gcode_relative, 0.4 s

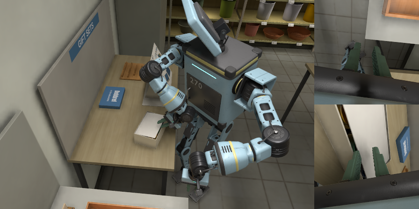R 322 -81 119, 38 -64 -67, 35 -57 74, 24. L 494 346 157, 0 0 -100, 63 -78 0, 24. Base. Camera 972 650 1162, -48 -57 -67, -78 63 2

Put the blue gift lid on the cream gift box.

T1 G91 G1 X-4.5 Y8.4 Z44.9 A11.6 B7.1 C0.8 S23.7
